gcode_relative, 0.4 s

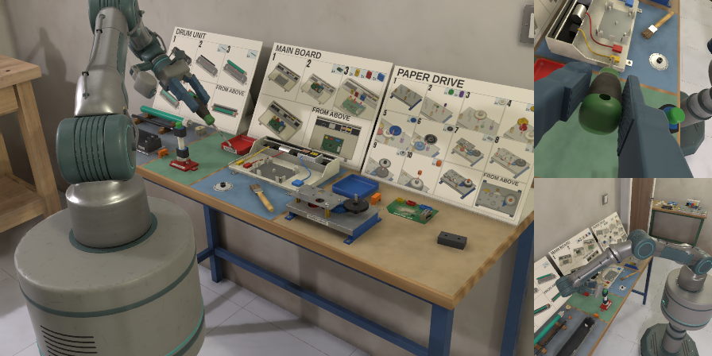R 620 92 159, -30 -73 -61, -92 39 -1, 31. Base. Camera -819 -651 741, 83 31 -46, 32 -94 -6

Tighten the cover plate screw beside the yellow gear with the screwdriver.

G91 G1 X-0.3 Y-0.6 Z-4.2 A0.0 B0.0 C0.0 S18.0
